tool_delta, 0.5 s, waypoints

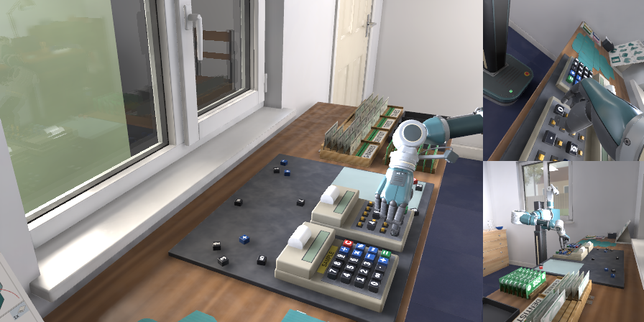R 372 592 902, 0 100 0, -48 0 -88, 16, tips 15 25 124, 15 69 125, 7 44 69, -10 40 62, -21 39 57. Base. Camera 1413, -1 42 91, 100 1 0

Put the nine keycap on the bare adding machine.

R455526466500500535501t501500500i500500500m500500503r500500504l500500503 B500500500
